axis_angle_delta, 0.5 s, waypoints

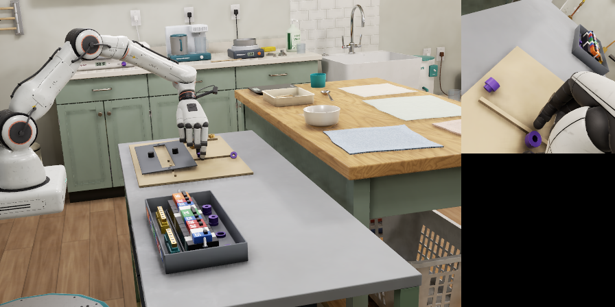R 666 137 34, 0 -1 -100, 0 -100 1, 23, tips 21 36 177, 22 98 179, 9 61 105, -14 57 94, -31 55 84. Base. Camera 339 -1883 605, 20 94 -27, 97 -23 -5

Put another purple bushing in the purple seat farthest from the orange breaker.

position: 0.0 0.0 0.1; rotation: 0.60 -0.78 0.17 0.1; gripper: 1.1; thumb: 0.0 0.8 0.0; index: 0.0 -1.1 0.0; middle: 0.0 0.0 0.0; ring: 0.0 0.0 0.0; little: 0.0 0.0 0.0
base: 0.0 0.0 0.0
